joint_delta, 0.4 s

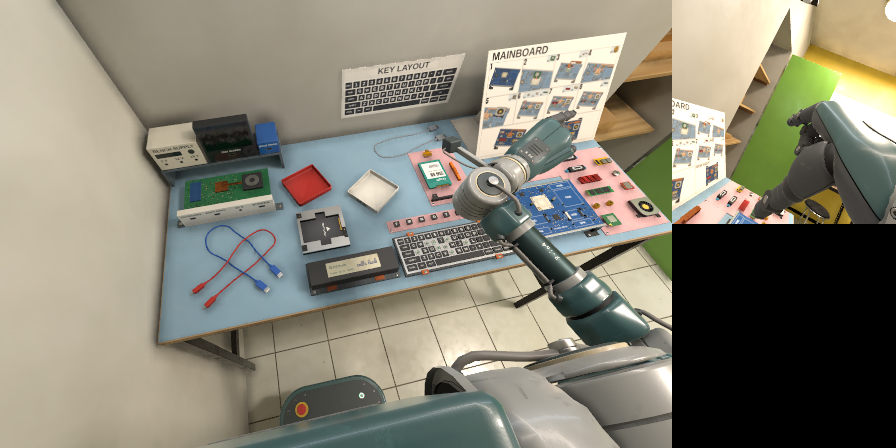R joints -4 49 -8 115 -45 -89 91, 475 -500 294, 44 -72 -54, 12 -55 83, 72, tips 15 -12 123, 16 105 124, 6 44 75, -10 40 66, -21 39 59. Torso joints 809. Base. Head -11 59. Camera 118 -18 715, 50 -10 -86, -20 -98 0

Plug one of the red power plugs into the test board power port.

R507447512494502431572499t500500500i500500500m500499500r500500500l500500500
